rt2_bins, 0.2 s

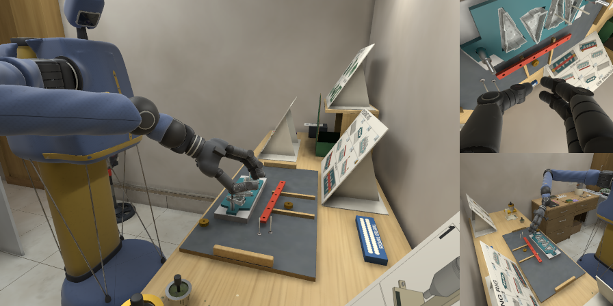R 834 -239 128, 74 38 -55, 8 77 64, 13, tips 0 -19 177, 15 17 178, -15 16 178. Base. Camera 993 -903 428, -31 90 -31, 95 32 -2

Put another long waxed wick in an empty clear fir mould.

0 147 92 125 128 127 147 234 128 128 128 128 128 128 128 128 128 128 128 128
